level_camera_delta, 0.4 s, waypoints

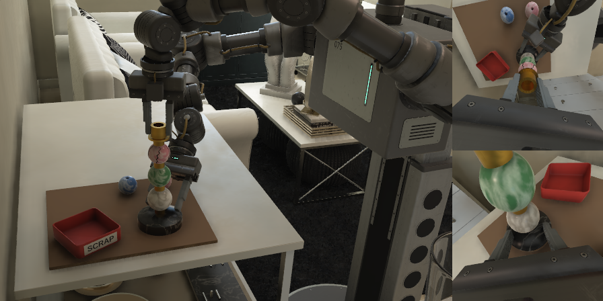R -119 633 1024, -24 63 -74, -95 0 30, 62. L -126 434 1003, 0 100 0, 100 0 -5, 32. Base. Camera 1483, 2 43 90, 100 -4 0

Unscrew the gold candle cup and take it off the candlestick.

R501504500502499499499 L500501500500393500491 B500500500
